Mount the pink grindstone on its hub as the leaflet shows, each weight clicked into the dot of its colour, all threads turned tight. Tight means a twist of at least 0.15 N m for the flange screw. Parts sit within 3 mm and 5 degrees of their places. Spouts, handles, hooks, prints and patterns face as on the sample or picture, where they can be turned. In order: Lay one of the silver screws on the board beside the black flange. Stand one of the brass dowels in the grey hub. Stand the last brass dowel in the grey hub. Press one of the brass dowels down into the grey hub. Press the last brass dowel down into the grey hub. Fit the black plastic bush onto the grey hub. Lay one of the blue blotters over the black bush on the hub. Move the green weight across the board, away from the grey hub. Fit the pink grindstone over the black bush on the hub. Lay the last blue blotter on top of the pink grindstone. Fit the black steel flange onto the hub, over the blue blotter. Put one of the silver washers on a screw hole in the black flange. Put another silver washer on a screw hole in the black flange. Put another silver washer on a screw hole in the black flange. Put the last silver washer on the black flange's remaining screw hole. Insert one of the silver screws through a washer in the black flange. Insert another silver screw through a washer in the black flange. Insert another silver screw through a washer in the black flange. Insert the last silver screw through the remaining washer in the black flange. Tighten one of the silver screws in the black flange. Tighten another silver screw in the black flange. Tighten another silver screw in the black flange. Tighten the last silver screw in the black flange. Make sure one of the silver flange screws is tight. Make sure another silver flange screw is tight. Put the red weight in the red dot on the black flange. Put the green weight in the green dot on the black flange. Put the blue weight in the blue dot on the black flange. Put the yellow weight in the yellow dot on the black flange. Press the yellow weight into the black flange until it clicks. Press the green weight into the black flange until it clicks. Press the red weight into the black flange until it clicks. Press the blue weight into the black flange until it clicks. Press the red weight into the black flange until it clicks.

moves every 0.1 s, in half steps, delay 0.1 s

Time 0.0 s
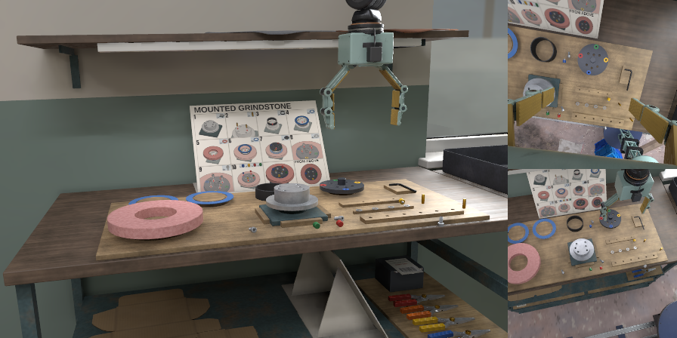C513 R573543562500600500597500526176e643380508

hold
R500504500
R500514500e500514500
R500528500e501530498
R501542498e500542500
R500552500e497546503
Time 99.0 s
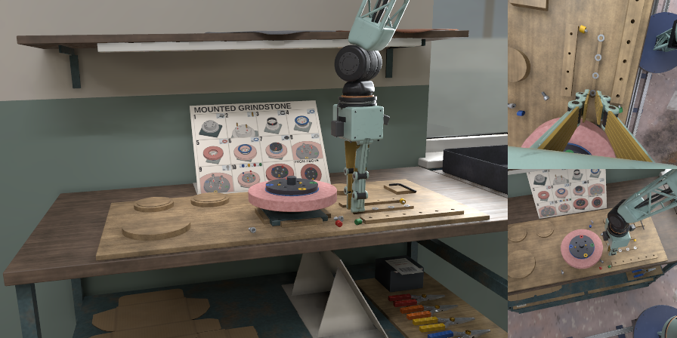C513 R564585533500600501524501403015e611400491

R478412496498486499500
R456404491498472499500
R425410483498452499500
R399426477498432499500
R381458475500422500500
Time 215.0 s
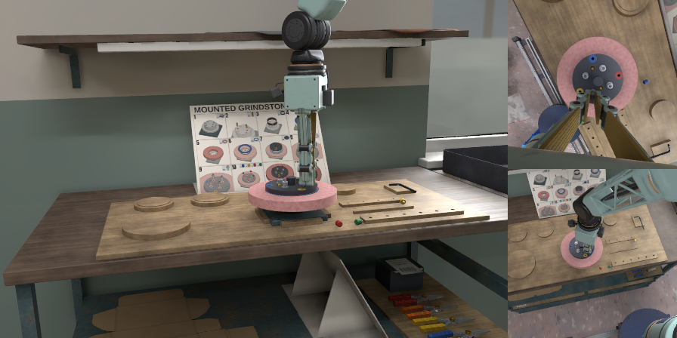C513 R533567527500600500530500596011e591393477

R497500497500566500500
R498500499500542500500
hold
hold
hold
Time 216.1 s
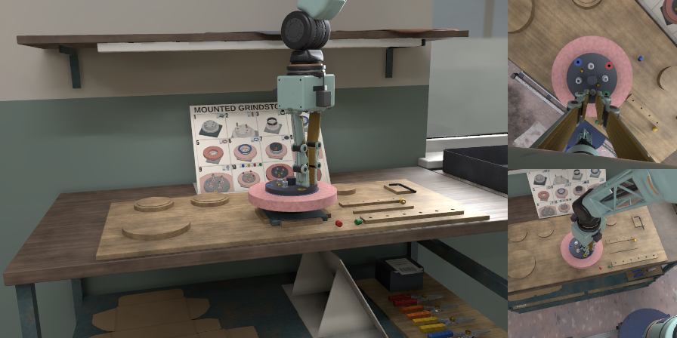C513 R533567526500600500568500574018e591393476

R500476500500496500500
R498458499500490500500
R492450499500476500500
R484456496500456500500
R481472495498440499500
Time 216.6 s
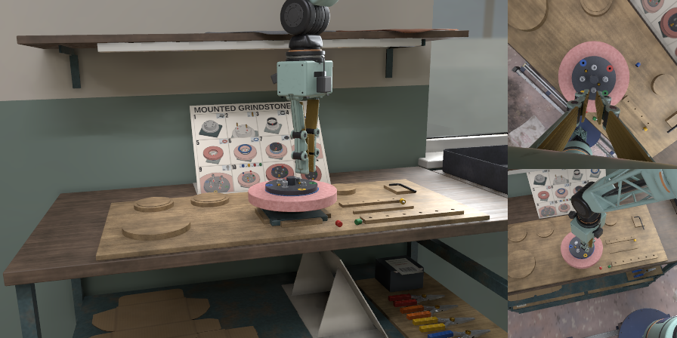C513 R531558526500600501557500582018e595390473

R478486491498428499500
R475496492500422500500
R476502490500420500500
R475502492500420500500
R473500492500420500500
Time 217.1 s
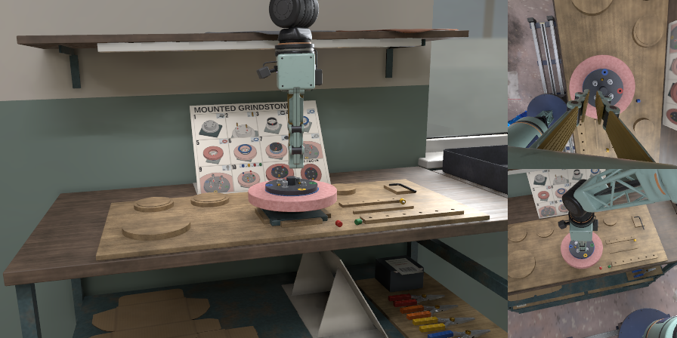C513 R525555524501600500491500600018e593390470

R473502492499420502500
R475508492499422502500
R479520494500426500500
R480532492500434500500
R483542495499450502500
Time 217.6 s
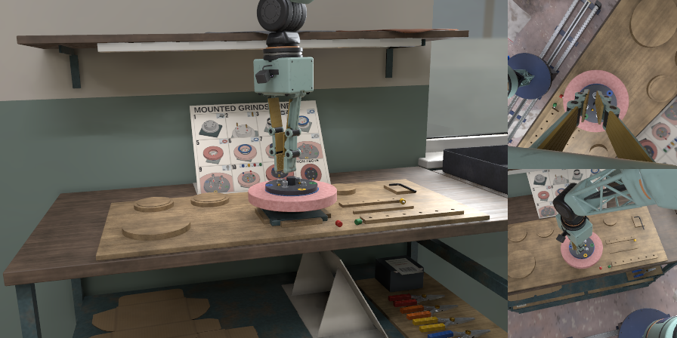C513 R519558522501600500428500569018e588392471

R491546496499468502500
R496536499499484502500
R499520497
R500508500
hold
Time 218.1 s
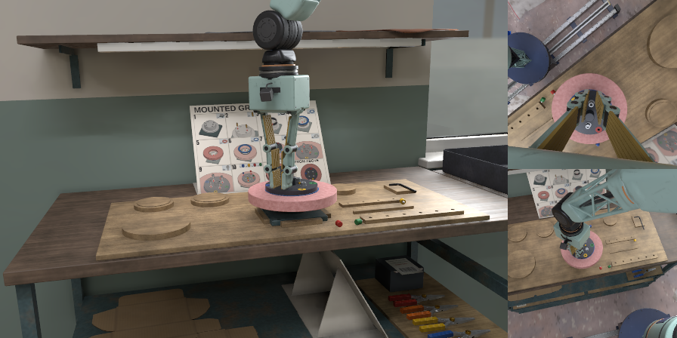C513 R517567521501600500414501552018e582396474

hold
hold
R506500496
R512500498
R519500516
R525500536
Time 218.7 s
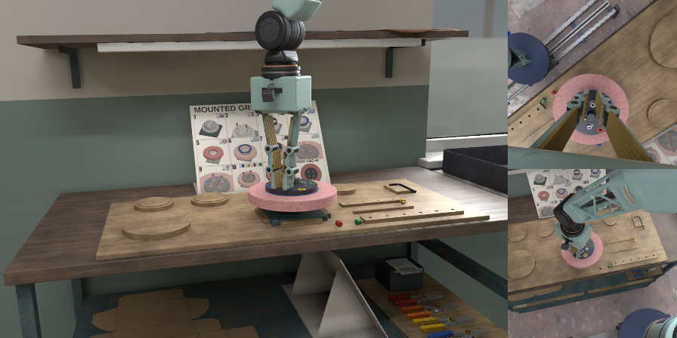C513 R518567520500600500415500552019e583396474

R514500536
R493500519
R476500490
R475500466
R485500462
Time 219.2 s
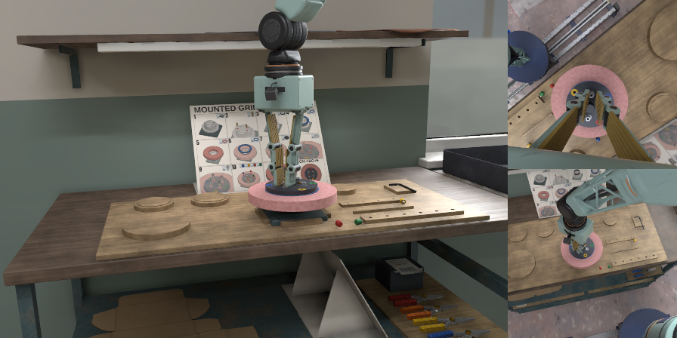C513 R519567526500600499415501552019e583397477

R508502480
R524500510
R525500534
R514500536
R493498519
